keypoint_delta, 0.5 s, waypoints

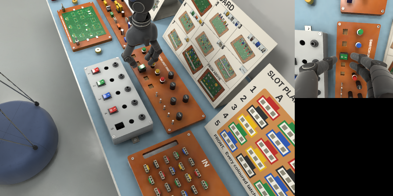R -16 708 648, -1 100 0, 91 0 41, 36, tips 0 -30 177, 15 29 178, -15 29 178. Base. Camera 779, 1 83 56, 100 -1 0

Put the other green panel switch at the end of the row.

R498528501504500501496500498t500500500m500500500 B500500500
